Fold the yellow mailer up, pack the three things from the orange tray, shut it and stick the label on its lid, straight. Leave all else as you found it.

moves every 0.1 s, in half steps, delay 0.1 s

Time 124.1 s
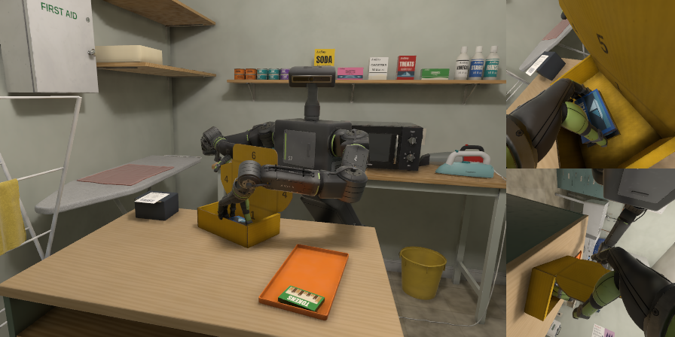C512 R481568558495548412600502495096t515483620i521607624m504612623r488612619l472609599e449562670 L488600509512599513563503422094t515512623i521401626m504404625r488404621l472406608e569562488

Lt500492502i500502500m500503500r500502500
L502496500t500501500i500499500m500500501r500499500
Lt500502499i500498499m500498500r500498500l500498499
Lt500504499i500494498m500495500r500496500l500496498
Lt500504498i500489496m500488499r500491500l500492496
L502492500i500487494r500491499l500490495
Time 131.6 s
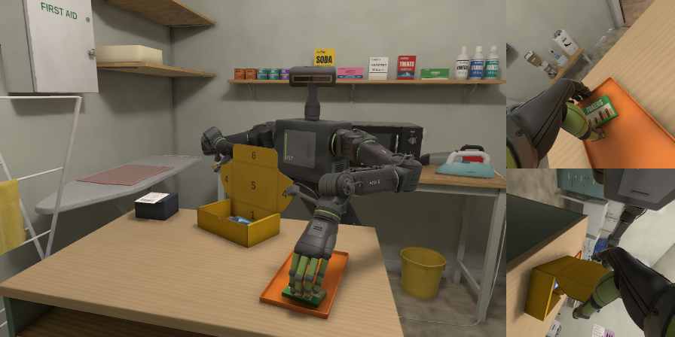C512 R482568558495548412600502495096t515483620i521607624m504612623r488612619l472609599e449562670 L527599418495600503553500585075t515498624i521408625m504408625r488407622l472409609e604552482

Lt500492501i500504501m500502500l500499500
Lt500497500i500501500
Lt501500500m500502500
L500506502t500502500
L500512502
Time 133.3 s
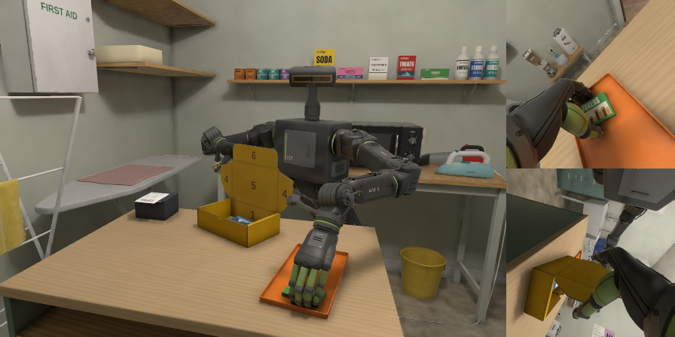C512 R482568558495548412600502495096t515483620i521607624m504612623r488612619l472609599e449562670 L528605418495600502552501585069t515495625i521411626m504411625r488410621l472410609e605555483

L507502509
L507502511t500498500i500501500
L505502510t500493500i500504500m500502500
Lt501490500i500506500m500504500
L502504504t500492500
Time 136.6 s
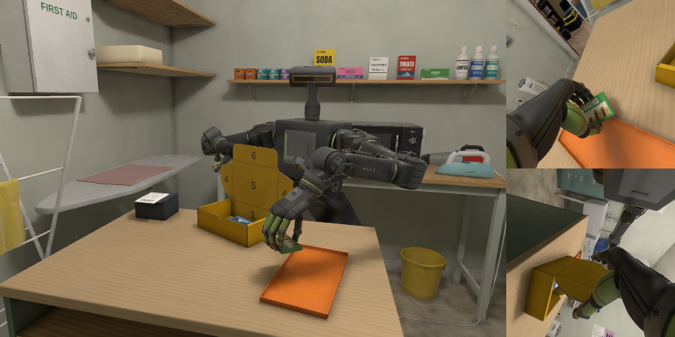C512 R482568558495548412600502495096t515483620i521607624m504612623r488612619l472609599e449562670 L516585446498600504594500535053t515487625i521419625m504418625r487418622l472422609e607550483

L475486554502536500500
L475488556500536500500
L473486557500536502500
L473488557500538500500
L473488557500538500500
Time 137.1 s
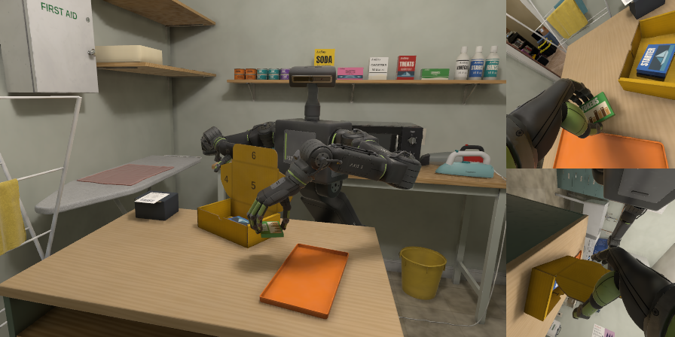C512 R482568558495548412600502495096t515483620i521607624m504612623r488612619l472609599e449562670 L509582461499600505600501501053t515487625i521419625m504418625r487418622l472422609e601550482

L473488557500536500500
L475490556500536500500
L475492558500536500500
L475492558500536500500
L473494559500536500500e458496502
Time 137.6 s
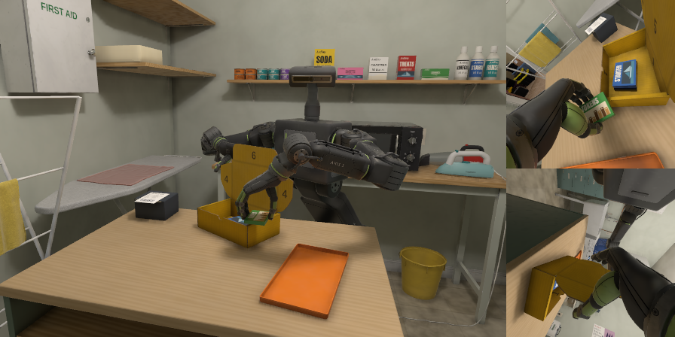C512 R482568558495548412600502495096t515483620i521607624m504612623r488612619l472609599e449562670 L502580477502600505594500467053t515487625i521419625m504418625r487418622l472422609e591551482

L473498559500536500500
L475500560500538500500
L477502562502538500500
L477504562500536500500
L477506562500536500500
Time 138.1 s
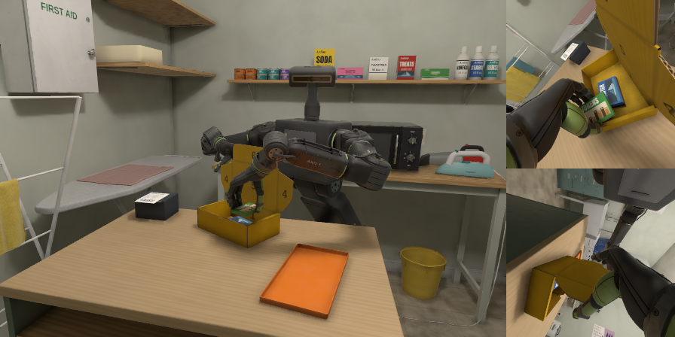C512 R481568558495548412600502495096t515483620i521607624m504612623r488612619l472609599e449562670 L494580493504600504577500436053t515487625i521419625m504418625r487418622l472422609e579552483

L477508562500536500500
L475508562500536500500
L479506560500534500500e451500516
L487502537500522502500e471498511
Le490498503
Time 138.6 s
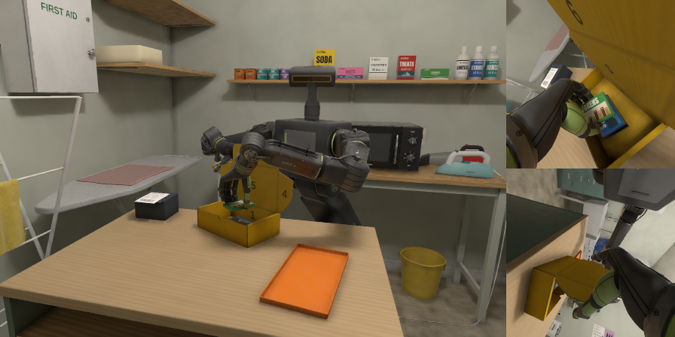C512 R481568558495548412600502495096t515483620i521607624m504612623r488612619l472609599e449562670 L488583509505600503552500414053t515487625i521419625m504418625r487418622l472422609e567553487

hold
hold
hold
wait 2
L504500500
hold
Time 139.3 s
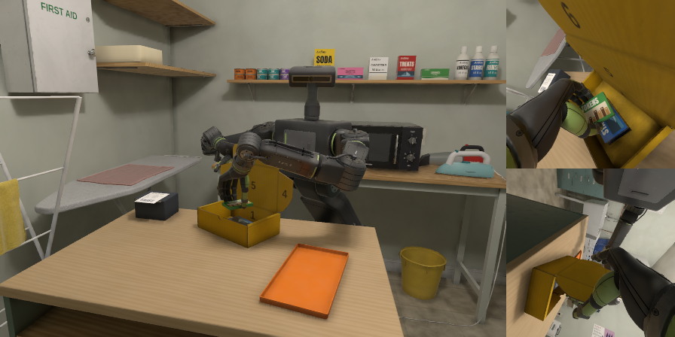C512 R481568558495548412600502495096t515483620i521607624m504612623r488612619l472609599e449562670 L488583509504600503551500414053t515487625i521419625m504418625r487418622l472422609e567553487

hold
Lr501503499
hold
L502512502
L502538502
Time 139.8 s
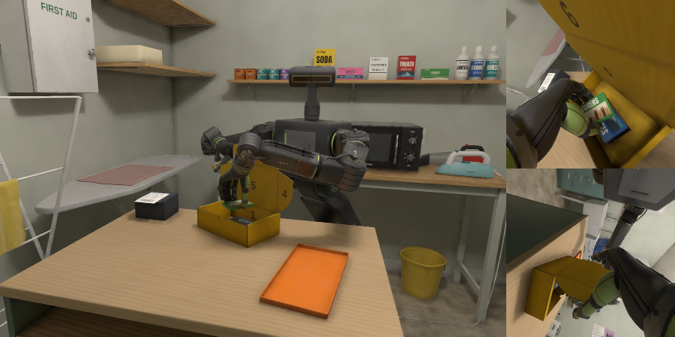C512 R481568558495548412600502495096t515483620i521607624m504612623r488612619l472609599e449562670 L488585509504600503551500414053t515487625i521419625m504418625r488418621l472422609e567553487

L502554502
L502552500
L502538500
L502524500
L502514502
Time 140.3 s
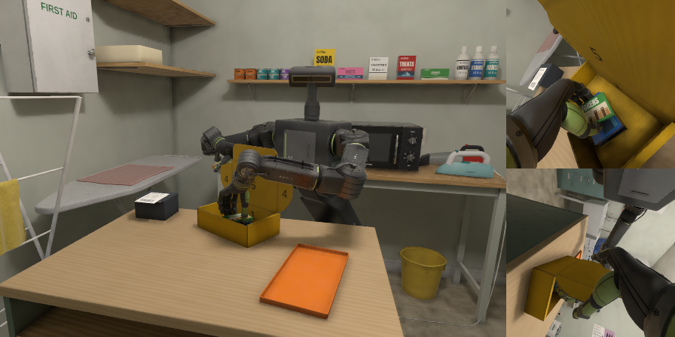C512 R481568558495548412600502495096t515483620i521607624m504612623r488612619l472609599e449562670 L488596509504600503551500414053t515487625i521419625m504418625r488418621l472422609e568560488

hold
hold
hold
L502498500
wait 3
L502500502t500493499i500504500m500501500r500501500
L504500502498500500500t500499500i500501500r500501500
Lt500502500i500498500m500498500r500498500l500498500
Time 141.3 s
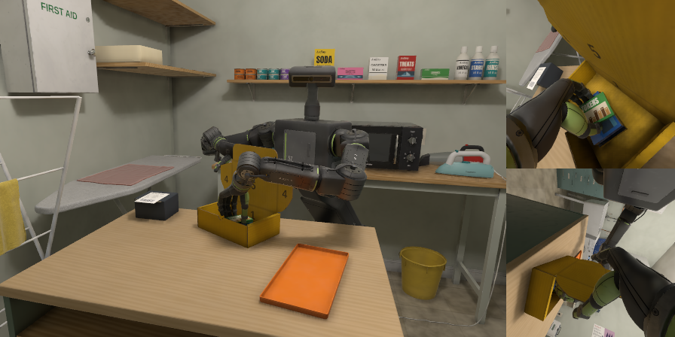C512 R481568558495548412600502495096t515483620i521607624m504612623r488612619l472609599e449562670 L488596509504600503551500414054t515487624i521419625m504418625r488418621l472422609e568560488

Lt500503500i500496500m500496500r500496500l500496500
Lt500508500i500492500m500491500r500491500l500491500
L502496500t500508500i500493500m500489500r500493500l500488499
L502474502t500506500m500489501
L502448502t500502500m500494501
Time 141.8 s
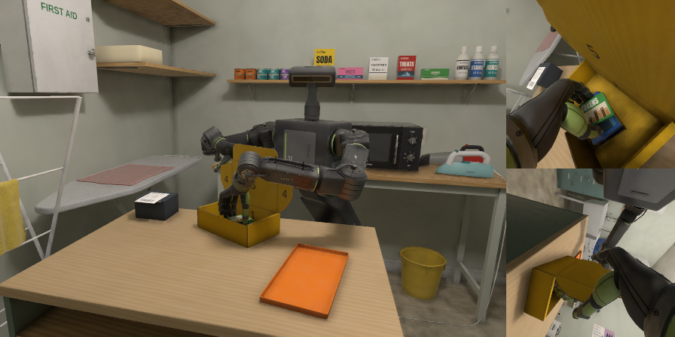C512 R481568558495548412600502495096t515483620i521607624m504612623r488612619l472609599e449562670 L488595509504600502551500414073t515496625i521410625m504407625r488410621l472409608e568559488

L502434502m500502500
L503434494500502502500m500505500l500501501
L513440463495504512500
L524446432490508525500l500501500
L542450424489512531500e561484481
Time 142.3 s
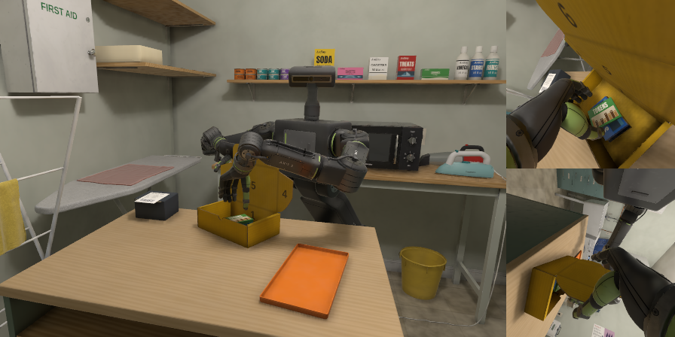C512 R481568558495548412600502495096t515483620i521607624m504612623r488612619l472609599e449562670 L489580504497600499549501413072t515497625i521410625m504410625r488410621l472409609e571553485

L557448435489512533500l500498499
L572444456489512533500
L584444473489512531500
L591444482489510531500
L593446486488510529500
